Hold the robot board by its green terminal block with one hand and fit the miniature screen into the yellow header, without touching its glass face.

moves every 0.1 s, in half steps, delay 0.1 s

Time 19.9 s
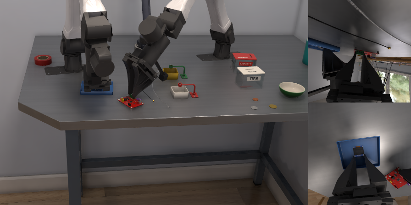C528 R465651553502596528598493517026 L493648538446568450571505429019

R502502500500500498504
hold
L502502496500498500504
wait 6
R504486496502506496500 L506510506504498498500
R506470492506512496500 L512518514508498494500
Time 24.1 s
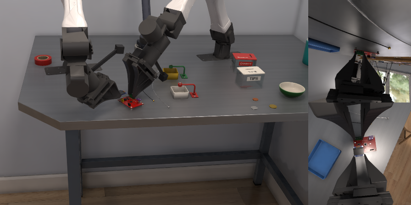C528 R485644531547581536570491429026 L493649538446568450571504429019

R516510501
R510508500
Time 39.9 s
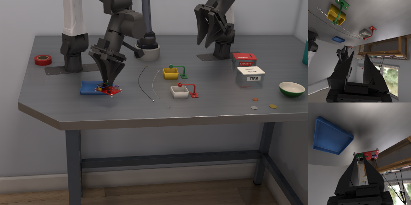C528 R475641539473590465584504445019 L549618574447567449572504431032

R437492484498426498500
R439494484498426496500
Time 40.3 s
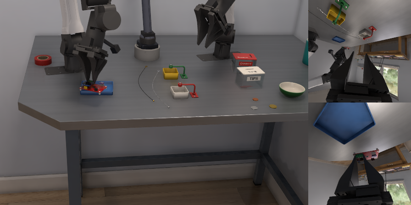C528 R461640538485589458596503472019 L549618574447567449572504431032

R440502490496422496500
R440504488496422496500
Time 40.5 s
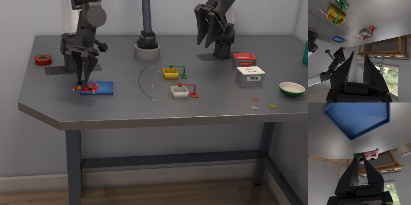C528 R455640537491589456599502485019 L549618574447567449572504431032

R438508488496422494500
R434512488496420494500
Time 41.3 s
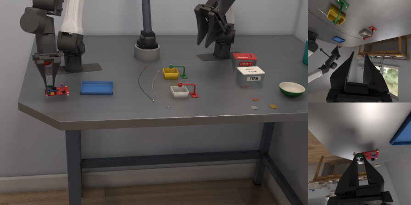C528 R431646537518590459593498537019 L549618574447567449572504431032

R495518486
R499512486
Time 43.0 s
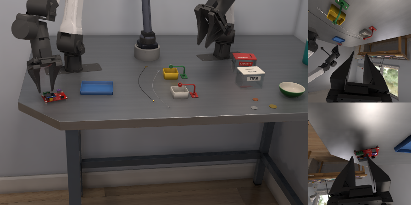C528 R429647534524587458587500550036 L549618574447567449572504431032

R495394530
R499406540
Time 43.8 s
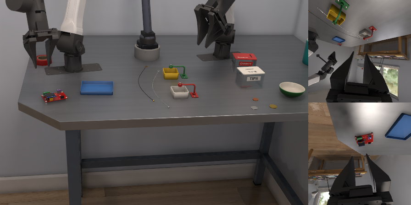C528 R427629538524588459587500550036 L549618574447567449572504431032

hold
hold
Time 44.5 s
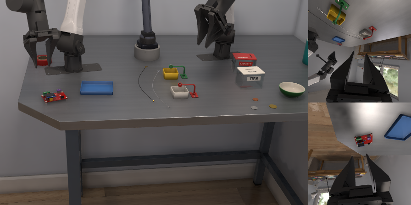C528 R427629538524588459587499550036 L549618574447567449572504431032

done
